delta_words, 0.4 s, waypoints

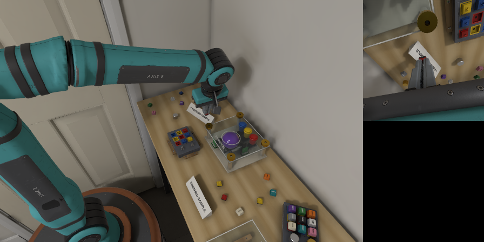R 53 556 611, -9 96 27, -94 1 -33, 3. Camera 632, -5 70 71, 100 7 0

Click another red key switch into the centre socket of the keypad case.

R left 88 down 8 near 73 tipnear 1 ccw 3 close 2
